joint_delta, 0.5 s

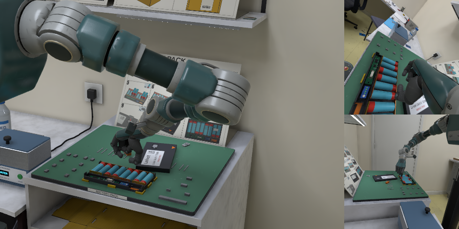R joints 39 66 -76 113 85 -30 -43, 387 -138 50, 6 8 -100, 28 96 9, 15, tips 17 26 106, 17 68 108, 6 44 73, -10 40 65, -21 39 57. Torso joints 835. Base. Camera -780 -725 677, 88 34 -34, 37 -93 4

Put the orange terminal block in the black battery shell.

R517316586420140313978501t500500500i500500500m500500500r500500501l500500503 B500500500
